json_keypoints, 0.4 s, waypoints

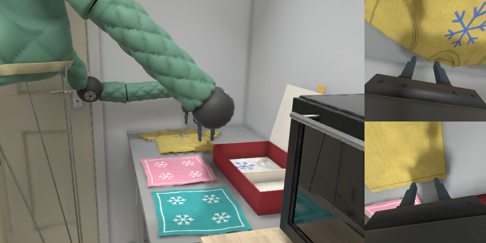R 746 -115 60, 0 0 -100, 86 -50 0, 45. L 892 137 58, 15 27 -95, -87 50 1, 45. Base. Camera -239 -1070 506, 64 72 -26, 75 -66 1
{"right": {"points": [746.5, -115.1, 180.2, 718.3, -98.8, 60.2, 774.3, -131.4, 60.1]}, "left": {"points": [873.7, 104.7, 171.9, 863.8, 153.5, 58.0, 919.8, 121.2, 57.7]}, "base": [0.0, 0.0, 0.000]}

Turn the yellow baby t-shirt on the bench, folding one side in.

{"right": {"points": [751.0, -114.3, 137.0, 723.2, -98.2, 17.0, 779.3, -130.6, 17.1]}, "left": {"points": [879.3, 106.9, 132.8, 869.7, 155.7, 18.9, 925.6, 123.3, 18.6]}, "base": [0.1, 0.1, 0.000]}
